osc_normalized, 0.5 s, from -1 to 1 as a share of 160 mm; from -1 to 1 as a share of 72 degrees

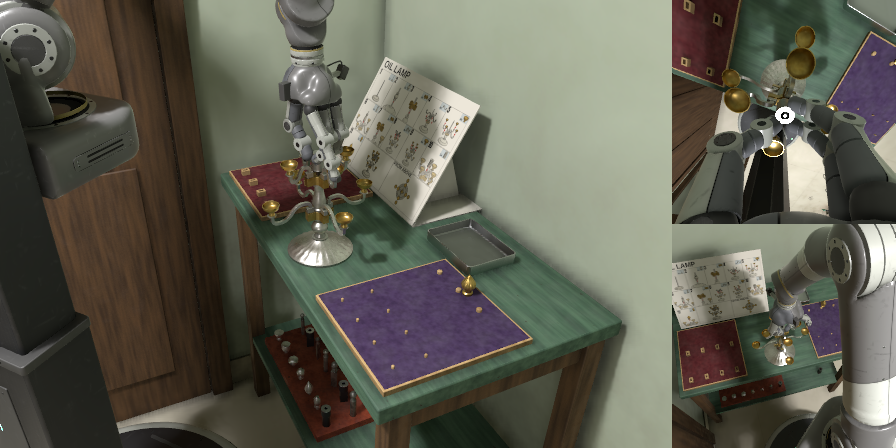R 427 -250 230, 0 -2 -100, -33 -94 2, 4, tips 0 -14 175, 30 13 177, 0 13 177, -30 95 176. Base. Camera -516 -772 712, 77 38 -51, 44 -90 -1

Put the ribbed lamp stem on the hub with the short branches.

[0.000, 0.000, 0.000, 0.000, 0.000, 0.000, 0.90, 0.000, -0.045, 0.013, 0.000, 0.049, 0.016, 0.000, 0.037, 0.012, 0.000, 0.000, 0.000, 0.000, 0.000, 0.000]
